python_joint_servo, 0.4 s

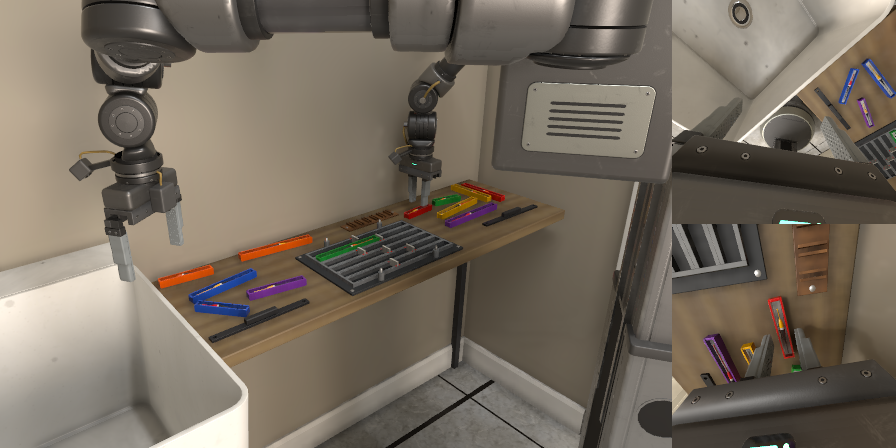R joints 64 70 -116 74 -39 4 -143, 361 -629 38, 1 0 -100, 88 -48 0, 31. L joints 92 15 -112 71 -70 9 147, 608 177 225, 0 0 -100, 0 -100 0, 110. Torso joints 843. Base. Camera 99 782 597, 31 -86 -41, -94 -33 -2
right.servo_j([1.126, 1.213, -2.030, 1.296, -0.678, 0.061, -2.494])
right.gripper.move(0.031)
left.servo_j([1.607, 0.261, -1.959, 1.236, -1.222, 0.155, 2.566])
left.gripper.move(0.110)
torso.move(0.843)
base.move(0.000, 0.000, 0.000)

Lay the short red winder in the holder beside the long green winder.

right.servo_j([1.095, 1.194, -2.028, 1.275, -0.652, 0.064, -2.480])
left.servo_j([1.607, 0.261, -1.959, 1.235, -1.222, 0.156, 2.566])
